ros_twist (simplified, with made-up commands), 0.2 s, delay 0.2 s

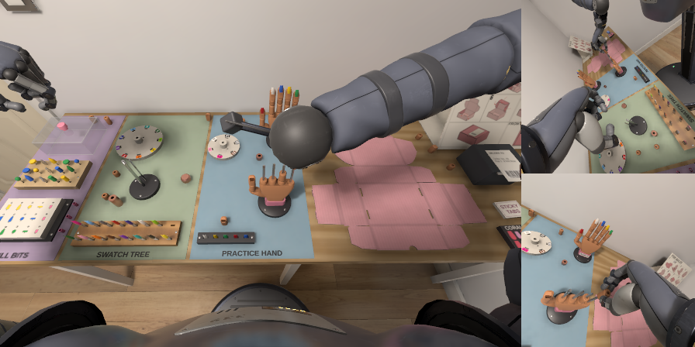R 413 -74 215, 6 -4 -100, 94 -34 7, 11, tips 15 34 124, 24 58 125, 6 62 126, -10 41 60, -21 40 55. L 440 410 324, 0 0 -100, -9 100 0, 14, tips 17 -26 106, 17 -68 108, 7 -44 74, -10 -40 66, -21 -39 60. Base. Head 0 56. Camera 121 1 591, 56 0 -83, 0 -100 0

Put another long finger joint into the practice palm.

right_twist: {linear: {x: -0.001, y: -0.003, z: -0.115}, angular: {x: 0.00, y: 0.00, z: 0.00}}
right_gripper: {position: 0.000}
right_thumb: {thumb_x: 0.000, thumb_y: 0.000, thumb_z: 0.000}
right_index: {index_x: 0.000, index_y: 0.000, index_z: 0.000}
right_middle: {middle_x: 0.000, middle_y: 0.000, middle_z: 0.000}
right_ring: {ring_x: 0.000, ring_y: 0.000, ring_z: 0.000}
right_little: {little_x: 0.000, little_y: 0.000, little_z: 0.000}
left_twist: {linear: {x: 0.000, y: 0.000, z: 0.000}, angular: {x: 0.00, y: 0.00, z: 0.00}}
left_gripper: {position: 0.015}
left_thumb: {thumb_x: 0.000, thumb_y: 0.000, thumb_z: 0.000}
left_index: {index_x: 0.000, index_y: 0.000, index_z: 0.000}
left_middle: {middle_x: 0.000, middle_y: 0.000, middle_z: 0.000}
left_ring: {ring_x: 0.000, ring_y: 0.000, ring_z: 0.000}
left_little: {little_x: 0.000, little_y: 0.000, little_z: 0.000}
cmd_vel: {linear: {x: 0.000, y: 0.000}, angular: {z: 0.00}}
head: {pan: 0.00, tilt: 0.00}
